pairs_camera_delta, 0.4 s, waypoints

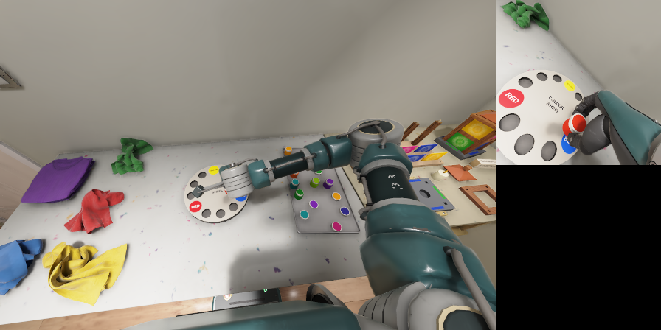R -72 82 622, 1 60 80, -33 -75 57, 28, tips 15 24 124, 24 67 126, 6 67 125, -10 43 56, -22 42 51. Base. Camera 653, 0 -61 -79

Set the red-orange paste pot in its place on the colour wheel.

position x=-167 y=-7 z=+13 rotation rx=+0.0 ry=-7.0 rz=-9.1 grip=-16 thumb thumb_x=+2 thumb_y=+18 thumb_z=-5 index index_x=-2 index_y=-11 index_z=-3 middle middle_x=+0 middle_y=-7 middle_z=-2 ring ring_x=+0 ring_y=+0 ring_z=+0 little little_x=+0 little_y=+0 little_z=+0
